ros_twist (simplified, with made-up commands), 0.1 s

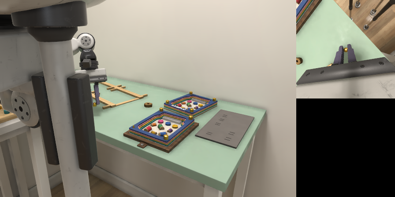R 526 12 58, -30 -24 -92, -61 79 0, 13. Base. Camera -205 -377 371, 91 23 -35, 25 -97 1

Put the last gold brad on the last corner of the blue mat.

twist: {linear: {x: -0.097, y: -0.220, z: 0.016}, angular: {x: 0.04, y: 0.02, z: -0.24}}
gripper: {position: 0.008}
cmd_vel: {linear: {x: 0.000, y: 0.000}, angular: {z: 0.00}}
